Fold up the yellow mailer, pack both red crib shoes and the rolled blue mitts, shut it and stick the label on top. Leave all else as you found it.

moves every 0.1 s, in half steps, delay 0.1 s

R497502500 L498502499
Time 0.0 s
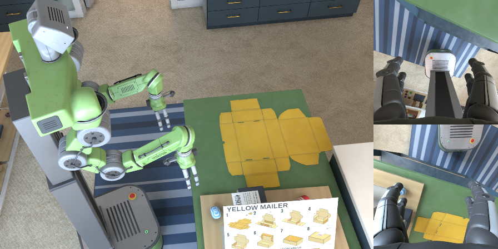C551 R484845469500600500459500591126t518426647i518574647m482574647r482426647e413811457 L451847549500600500540500409126t518574647i518426647m482426647r482574647e377804547

B502503495
B508509482
B516517465
B524525450
B529530440
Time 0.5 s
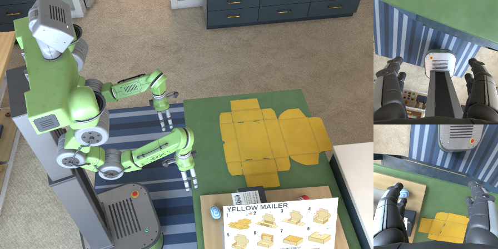C551 R483845466500600501468499595126t518426647i518574647m482574647r482426647e412811462 L459846548500600500532500405126t518574647i518426647m482426647r482574647e385804555

B531532435
B530531437
L500502497 B527527443
R498504493 B521522454
B514515469
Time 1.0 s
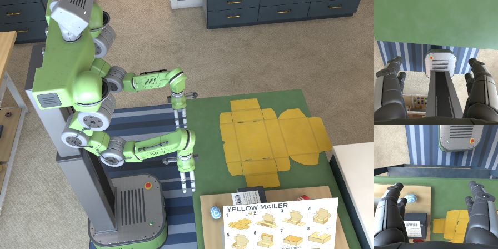C551 R485845464500600500490500600126t518426647i518574647m482574647r482426647e413811474 L479847550500600500510500400126t518574647i518426647m482426647r482574647e407804570

B506506486
hold
hold
hold
hold
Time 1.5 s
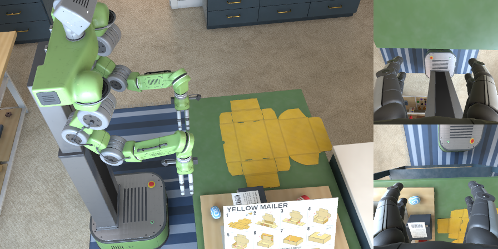C551 R483845462500600500493500600126t518426647i518574647m482574647r482426647e413811475 L480846548500600500507500400126t518574647i518426647m482426647r482574647e409804572

hold
hold
hold
hold
hold
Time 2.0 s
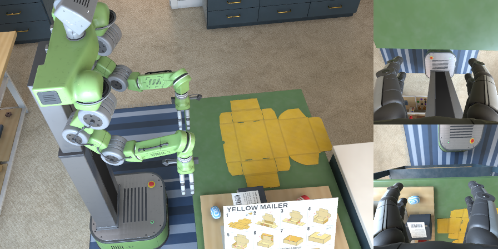C551 R484845463500600500493500600126t518426647i518574647m482574647r482426647e413811475 L480847548500600500507500400126t518574647i518426647m482426647r482574647e409804572

R524494501501500486500t500505500i500495500m500495500r500505500 L524494501501500486500t500495500i500505500m500505500r500495500
R550488504501500476500e515514497 L550488504501500476500
R539492505502500481500 L538492504501500483500t500495500i500505500m500505500r500495500
Rt500503500i500496500m500496500r500504500 L513498503501500493500t500497500i500504500m500504500r500496500
Rt500503500i500496500m500496500r500504500 Lt500497500i500505500m500505500r500495500
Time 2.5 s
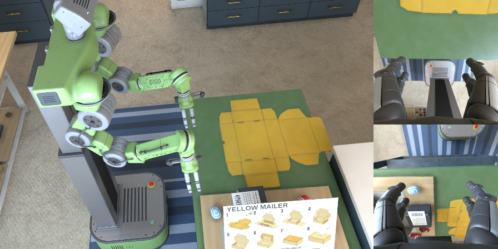C551 R492843463511599501493500600121t518431647i518568647m482568647r482432647e415814474 L488845549511599501507500400121t518568647i518432647m482432647r482568647e411806571

Rt500503500i500496500m500496500r500504500 Lt500497500i500504500m500504500r500496500
Rt500503500i500496500m500496500r500504500 Lt500497500i500504500m500504500r500496500
Rt500503500i500496500m500496500r500504500 Lt500497500i500504500m500504500r500496500
Rt500503500i500496500m500496500r500504500 L497504500t500497500i500504500m500504500r500496500
R497506500t500503500i500496500m500496500r500504500 L497506500t500497500i500504500m500504500r500496500
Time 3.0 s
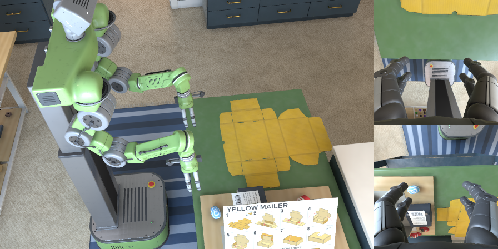C551 R491843463512599501493499600109t518437647i518562647m482562647r482438647e415814474 L488845549512599501508500400109t518563647i518439647m482439647r482561647e410806571

Rt500503500i500496500m500496500r500504500 Lt500497500i500504500m500504500r500496500
Rt500503500i500496500m500496500r500504500 Lt500497500i500504500m500504500r500496500
Rt500503500i500496500m500496500r500504500 Lt500497500i500504500m500504500r500496500
Rt500503500i500496500m500496500r500504500 Lt500497500i500504500m500504500r500496500
Rt500503500i500496500m500496500r500504500 Lt500497500i500504500m500504500r500496500
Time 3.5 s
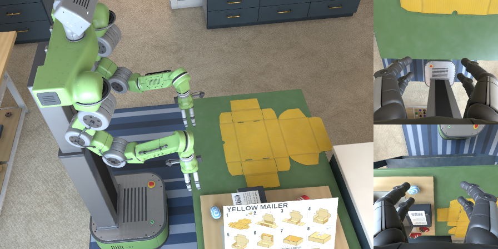C551 R491843463512599501493499600098t518442647i518555647m482555647r482445647e415814474 L487845549512599501508500400097t518558647i518445647m482445647r482555647e410807571

Rt500504500i500496500m500496500r500504500 L502504504501498498500t500496500i500504500m500504500r500496500
Rt500504500i500496500m500496500r500504500 L507504513505494497500t500496500i500504500m500504500r500496500
Rt500504500i500496500m500496500r500504500 L517506526511490493500t500496500i500505500m500505500r500495500
Rt500503500i500496500m500496500r500504500 L530510539516484487500t500496500i500505500m500505500r500495500
Rt500503500i500496500m500496500r500504500 L540510552521478483500i500505500m500505500r500495500
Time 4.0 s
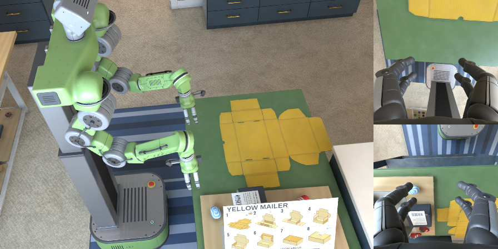C551 R491843463512599501493499600088t518447647i518550647m482550647r482450647e415814474 L491846553515599507513505401086t518553647i518450647m482450647r482550647e410807571

Rt500504500i500496500m500496500r500504500 L549504564526474477500t500497500i500505500m500505500r500495500e512498497
Rt500504500i500496500m500496500r500504500 L557498576530470472500t500496500i500505500m500505500r500495500
Rt500504500i500496500m500496500r500504500 L563492585535468466500t500496500i500505500m500505500r500495500
Rt500503500i500495500m500495500r500505500 L569480593538468459500t500496500i500505500m500505500r500495500
Rt500503500i500495500m500495500r500505500 L575464595540468453500t500496500i500505500m500505500r500495500e521508496
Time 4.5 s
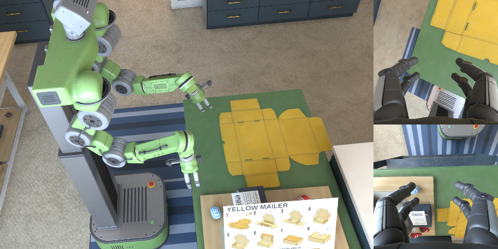C551 R491843463512599501493499600077t518453647i518545647m482545647r482455647e415814474 L507845574532586539543523413074t518547647i518457647m482457647r482543647e414810570

Rt500503500i500495500m500495500r500505500 L578450592542470447500t500496500i500505500m500505500r500495500
Rt500504500i500495500m500495500r500505500 L580434586544476441500t500496500i500505500m500505500r500495500
Rt500504500i500495500m500495500r500505500 L581418575545484436500t500495500i500505500m500505500r500495500
Rt500504500i500495500m500495500r500505500 L583406556547492435500t500495500i500505500m500505500r500495500
Rt500505500i500495500m500495500r500505500 L585400531545504434500t500495500i500505500m500505500r500495500e534508496
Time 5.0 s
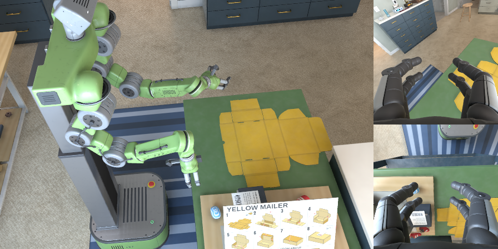C551 R491843463512599501493500600063t518458647i518537647m482537647r482463647e415814474 L532823599555534576575520437059t518540647i518465647m482465647r482535647e423815569

Rt500505500i500495500m500495500r500505500 L587398506544518435500t500495500i500505500m500505500r500495500e532504498
Rt500505500i500495500m500495500r500505500 L590406480542530441500t500495500i500505500m500505500r500495500
Rt500505500i500495500m500495500r500505500 L593418454537540450500t500495500i500505500m500505500r500495500
Rt500505500i500495500m500495500r500505500 L594438429533550462500t500495500i500505500m500505500r500495500
Rt500505500i500494500m500494500r500506500 L595466412530558475500t500494500i500505500m500505500r500495500
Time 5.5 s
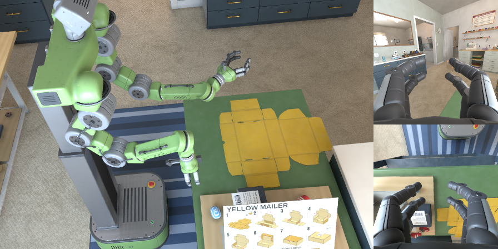C551 R491843463512599501493500600048t518466647i518530647m482530647r482470647e415814474 L558798591578476558561509421044t518532647i518472647m482472647r482528647e434816568

Rt500506500i500494500m500494500r500506500 L594500401526562490500t500494500i500505500m500505500r500495500
Rt500506500i500494500m500494500r500506500 L588528402519562505500t500494500i500505500m500505500r500495500e542490505
Rt500506500i500494500m500494500r500506500 L583548418511558519500t500494500i500505500m500505500r500495500
Rt500506500i500494500m500494500r500506500 L578556444502552530500t500494500i500505500m500505500r500495500
Rt500506500i500494500m500494500r500506500 L569560471496542538500t500494500i500505500m500505500r500495500
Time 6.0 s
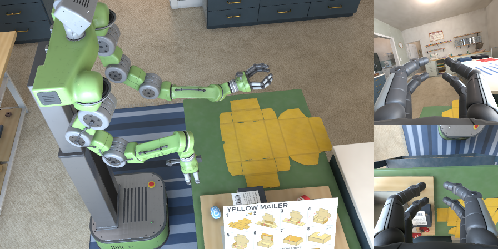C551 R491843463512599501493499600031t518475647i518521647m482521647r482479647e414814474 L583805567597477508513521403028t518523647i518479647m482479647r482521647e445815569

Rt500506500i500494500m500494500r500506500 L557564492492534542500t500494500i500505500m500505500r500495500
Rt500506500i500494500m500494500r500506500 L545570508490526548500t500494500i500505500m500506500r500494500e544472522
Rt500506500i500494500m500494500r500506500 L533574523489516550500t500494500i500506500m500506500r500494500e541468522
Rt500506500i500494500m500494500r500506500 L522576540490506551500t500494500i500506500m500506500r500494500e539470521
Rt500506500i500494500m500494500r500506500e506494499 L510572549491500549500t500494500i500506500m500506500r500494500e537474521
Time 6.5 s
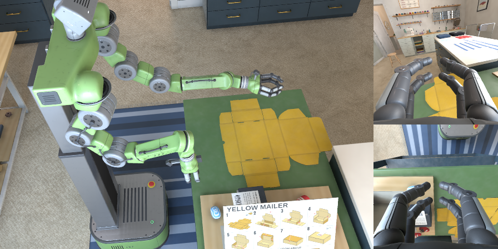C551 R491843463512599501493500600013t518484647i518513647m482513647r482487647e414814474 L595824569598519489487512402011t518514647i518487647m482487647r482513647e456810575

Rt500506500i500494500m500494500r500506500 L499564556491494549500t500494500i500506500m500506500r500494500
Rt500506500i500494500m500494500r500506500 L491558559492488545500t500494500i500506500m500506500r500494500
Rt500506499i500494499m500494499r500506499 L486550560493486541500t500494500i500506500m500505500r500494500
Rt500506499 L483542560496484538500t500495498i500507497m500507497r500493497
Rt500503499i500495498m500494498r500506498 L480532558498484532500t500490495i500515493m500516493r500485493
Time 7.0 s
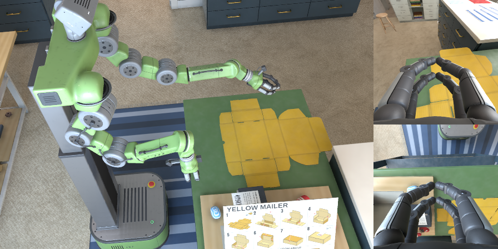C551 R491843463512599501493499600000t518492647i518506647m482507647r482493647e414814474 L593839584585553495493501400000t518506647i518493648m482493648r482507648e462803579

Rt500504498i500493497m500493497r500507497 L477526551499484527500t500495498i500507497m500507497r500493497
Rm500493497r500507497 L479520542498486522500m500507497
Rm500493497r500507497 L484514533499488517500t500496498
L486512524500490513500t500496498m500506497
L492506514r500494497
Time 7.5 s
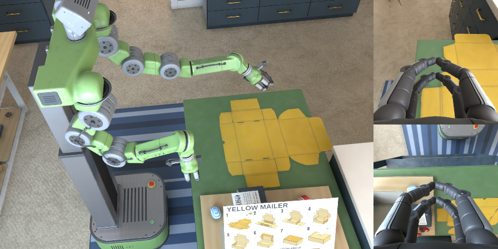C551 R491843463512599501493500600000t518493646i518505647m482506647r482494647e414814474 L588846597571570505507500400000t518506647i518494647m482494647r482506647e466797583

Rt500503499 L496502505500498503500i500506497
Ri500494498m500494497r500506497 Lt500497498
hold
Lm500505497
Ri500495497 Li500505498
Rt500503498 Lm500505498r500495498
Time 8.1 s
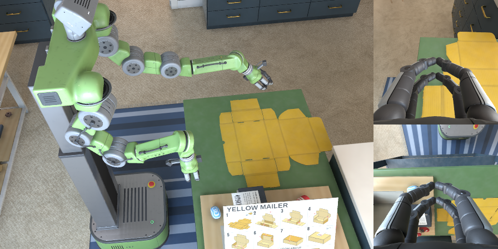C551 R491843463512599501493500600000t518492646i518505646m482506647r482494647e414814474 L587846598570571505508500400000t518506646i518494647m482493647r482506647e467797583

hold
Ri500495498m500495498r500505498 L498500499
Li500504498
Ri500496498
Lt500497499
Rt500502499
L497500500t500497498
R501504496497498500500m500496497r500504497 Lr500496497
R503506490493494499500 Lm500505497
R506508482488492498500 Lt500498499r500496498
R511510473484488498500m500496498r500504498 Lm500504498
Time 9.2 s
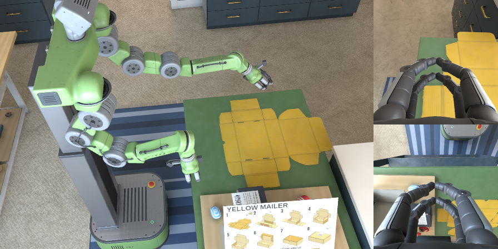C551 R492844462512599498490503599000t518492646i518505646m482506646r482494646e415814474 L587846598570571505508500400000t518507646i518494646m482494646r482507646e467797583

R515512466481484498500
R518512458477480497500
R523510452471476498500e511500499 Lr500496498
R531508448466472498500e511498499
R538504443461468497500e514500498
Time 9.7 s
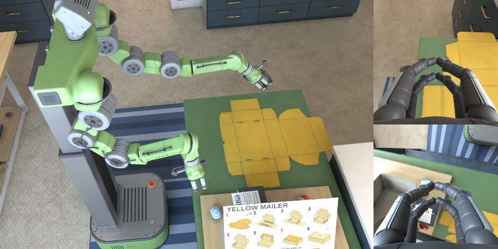C551 R499846448516596477469528591000t518492646i518505646m482506646r482494646e417815474 L587846598570571505508500400000t518507646i518494646m482494646r482506646e467796583

R544500441457464496500e516502500
R554494441454460497500
R560488443450458499500
R569480448447456499500 Li500503498
R579472455444452499500
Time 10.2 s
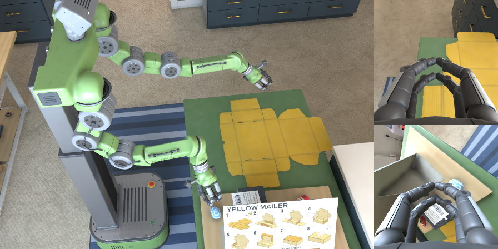C551 R515843432531579447441560554000t518492646i518505646m482506646r482494646e422817474 L587846597570571505508500400000t518507646i518494646m482494646r482507646e467797583

R584464465442450500500m500497499r500503499 Lm500503498
R590458480439448500500
R596454495436446500500
R599450510434444499500
R600448528432442499500
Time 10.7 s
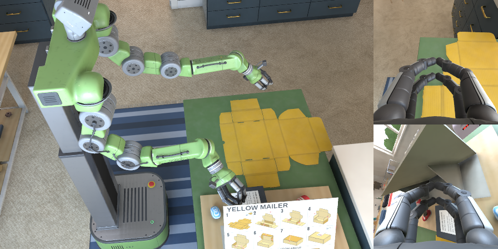C551 R539832426557548434429570490000t518492646i518505646m482507646r482493646e427819474 L587846597570571505508500400000t518507646i518494646m482493646r482506646e467797583

R584456529429454500500
R562472516423470500500e517504501
R561468526409470505500
R587444564387458517500
R608434606368450528500
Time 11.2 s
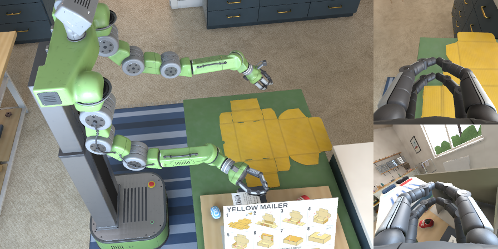C551 R565817436583498444446519418000t518492646i518505646m482507646r482493646e435821474 L587846597570571505508500400000t518507646i518494646m482493646r482506646e467796583

R609448633360450532500r500504498
R599470645360452532500m500496498
R587494645363454532500 Li500504499
R571518633364458530500
R556542616368460528500e559480503
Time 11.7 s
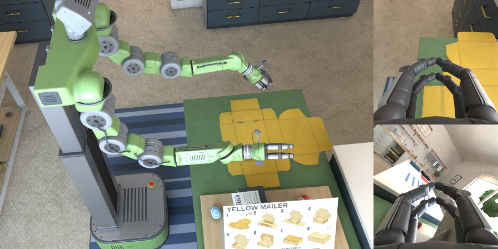C551 R591810475599489499490410457000t518492646i518505646m482506646r482494646e451818475 L587846598570571505508500400000t518507646i518494646m482493646r482506646e466797583

R544560596374460527500t500502499
R531570573381460528500
R520574549388464526500
R510574529396466525500i500497499m500497499r500503499
R503566510406468525500e545468505
